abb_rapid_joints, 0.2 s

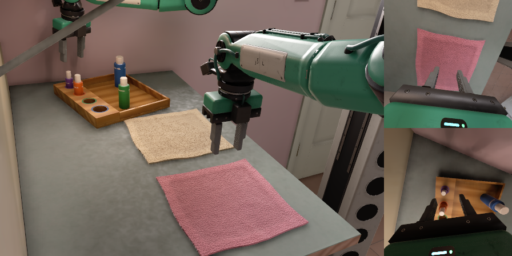R joints 44 8 -4 48 4 -86 38, 756 -341 142, 10 -8 -99, -65 -76 -1, 57. L joints 42 48 -88 121 45 -79 4, 359 184 125, 0 -1 -100, -96 -28 0, 45. Torso joints 887. Base. Camera 545 823 523, -15 -86 -48, -99 13 7
T_ROB_R: MoveAbsJ [44.1,8.1,-3.7,48.3,4.2,-86.1,38.0], vmax, fine, tool0;
T_ROB_R: g_MoveTo 57.1;
T_ROB_L: MoveAbsJ [42.3,47.9,-87.8,121.4,44.6,-78.8,4.0], vmax, fine, tool0;
T_ROB_L: g_MoveTo 45.1;
Set_torso [886.9];
Set_base [0.0,0.0,0.0];

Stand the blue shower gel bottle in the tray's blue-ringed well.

T_ROB_R: MoveAbsJ [36.3,10.5,-1.9,61.8,5.5,-92.0,37.2], vmax, fine, tool0;
T_ROB_R: g_MoveTo 60.5;
T_ROB_L: MoveAbsJ [42.3,47.9,-87.8,121.5,44.5,-78.8,4.0], vmax, fine, tool0;
Set_base [0.0,0.1,0.0];
